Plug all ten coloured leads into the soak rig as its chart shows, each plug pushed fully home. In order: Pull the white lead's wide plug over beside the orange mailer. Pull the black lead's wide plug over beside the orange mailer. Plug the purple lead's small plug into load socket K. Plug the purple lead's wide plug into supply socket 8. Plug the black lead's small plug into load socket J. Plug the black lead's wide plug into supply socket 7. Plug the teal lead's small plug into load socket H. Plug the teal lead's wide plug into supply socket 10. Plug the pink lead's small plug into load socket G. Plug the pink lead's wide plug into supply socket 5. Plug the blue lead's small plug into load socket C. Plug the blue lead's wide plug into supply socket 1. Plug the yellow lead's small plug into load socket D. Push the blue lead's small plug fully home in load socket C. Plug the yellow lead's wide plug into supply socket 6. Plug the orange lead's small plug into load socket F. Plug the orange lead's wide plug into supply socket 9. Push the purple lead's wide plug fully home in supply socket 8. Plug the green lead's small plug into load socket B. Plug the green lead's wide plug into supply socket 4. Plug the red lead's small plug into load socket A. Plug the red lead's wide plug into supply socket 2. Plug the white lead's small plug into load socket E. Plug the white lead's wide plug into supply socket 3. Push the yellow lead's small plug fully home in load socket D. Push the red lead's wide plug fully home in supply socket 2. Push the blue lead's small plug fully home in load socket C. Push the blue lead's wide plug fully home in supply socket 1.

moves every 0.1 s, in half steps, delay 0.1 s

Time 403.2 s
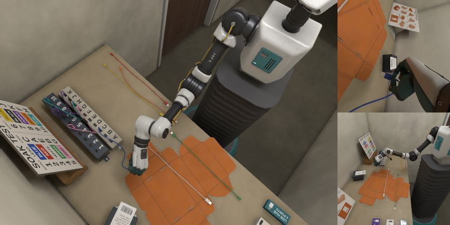C566 R487770298444577468544494410000t518538607i519552608m507544568r490542560l479540555e556741391

R489470454496474529500
R494478469498482519500m500500498r500500498l500501499
Rl500501498
R503494499m500500497r500501498
hold
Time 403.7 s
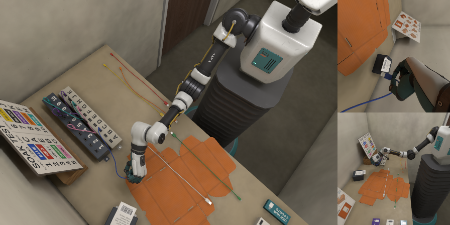C566 R484765288438565457559503419000t518538607i519552608m507544567r490542559l479541554e553736385

hold
hold
hold
R504496502
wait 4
B500493500
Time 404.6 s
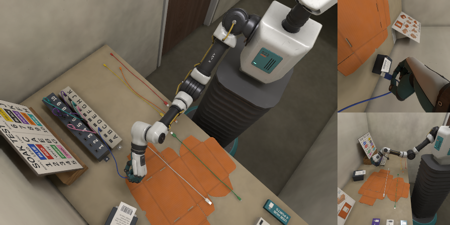C566 R484764289438565457559503419000t518538607i519552608m507544565r490542558l479541553e553736385

B501482500
B502469500
B502460500
B502452501
B503450501
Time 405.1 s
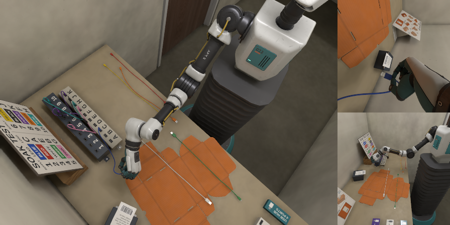C566 R476764293438565457559503419000t518538607i519552608m507544565r490542558l479541553e543736390

B503452501
B502459500
B502467500
B501479500
hold
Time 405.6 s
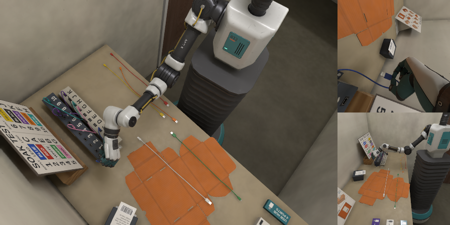C566 R455765305438566456559502419000t518538607i519552608m507544565r490542558l479541553e524736401

hold
hold
hold
hold
hold
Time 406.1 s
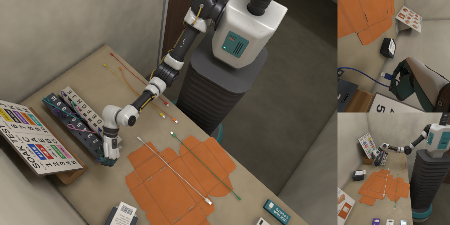C566 R455764305438565457559503419000t518538607i519552608m507544565r490542558l479541553e522736402

hold
hold
hold
hold
hold
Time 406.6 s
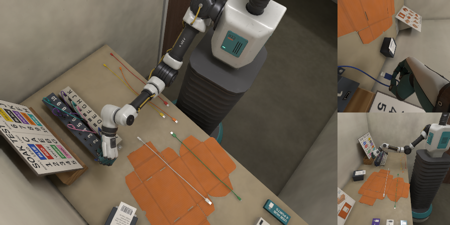C566 R454764306438565457559503419000t518538607i519552608m507544565r490542558l479541553e522736402

R487508520501496507500
R471518542501490513500
R459528561500486520500
R455526564499484522500
R460530559500486520500
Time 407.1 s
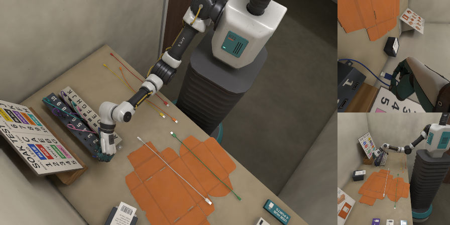C566 R449768311436561454563507422000t518538607i519552608m507544565r490542558l479541553e519738407

R468532545500488515500
R481536524501492509500
R490536509
R498522499499500502500
hold
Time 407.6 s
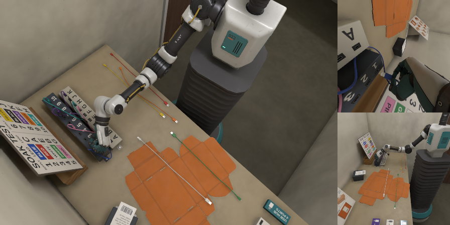C566 R442776320434554448568514428000t518538607i519552608m507544565r490542558l479541553e514739415

hold
hold
hold
hold
R503500497502510505500
R504502495502522510500
